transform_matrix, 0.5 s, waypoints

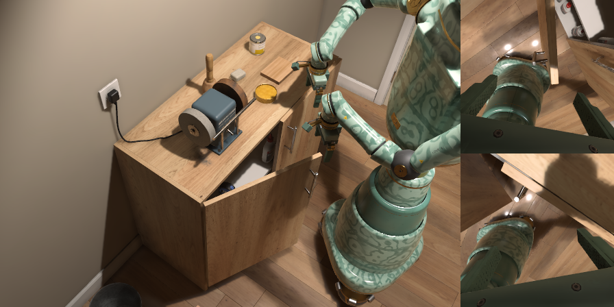R 309 -327 453, 0 0 -100, 0 -100 0, 110. L 343 -57 463, 0 0 -100, 0 -100 0, 110. Camera 833 913 1715, -10 -61 -78, -99 14 2
right matrix: 1.000 0.002 -0.001 0.309 0.002 -1.000 -0.001 -0.327 -0.001 0.001 -1.000 0.453; gripper: 0.110
left matrix: 1.000 0.001 -0.002 0.343 0.001 -1.000 0.000 -0.057 -0.002 0.000 -1.000 0.463; gripper: 0.110

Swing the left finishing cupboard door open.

right matrix: 1.000 0.002 0.000 0.309 0.002 -1.000 -0.001 -0.327 0.000 0.001 -1.000 0.391
left matrix: 1.000 0.000 0.000 0.343 0.000 -1.000 0.000 -0.058 0.000 0.000 -1.000 0.401
